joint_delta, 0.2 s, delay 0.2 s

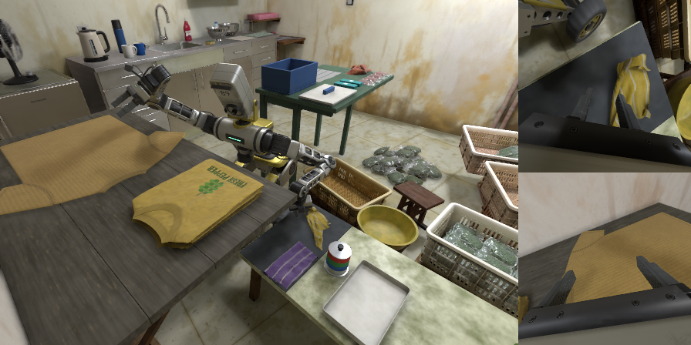R joints 130 33 -77 86 60 -106 -120, 514 -226 640, 81 -35 -46, -39 -92 1, 110. L joints -56 31 37 143 49 -114 43, 76 373 62, -31 1 -95, -57 80 20, 42. Torso joints 5. Base. Camera 1018 773 1003, -68 -47 -56, -56 83 -2

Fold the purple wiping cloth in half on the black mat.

R499501500502500500501500 L607779321467554590460504 T501 B500500500
